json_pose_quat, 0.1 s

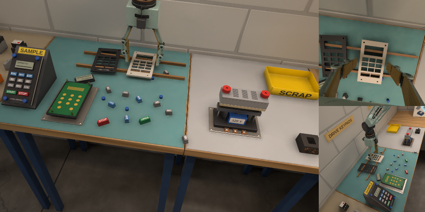R 876 -300 46, 0 0 -100, 0 -100 0, 119. Camera -35 -448 669, 71 5 -70, 13 -99 6
{"arm": {"position": [0.876, -0.300, 0.046], "rotation": [0.001, -1.000, -0.001, 0.002], "gripper": 0.119}}

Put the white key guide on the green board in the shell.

{"arm": {"position": [0.876, -0.300, 0.037], "rotation": [0.002, -1.000, -0.001, 0.001], "gripper": 0.099}}
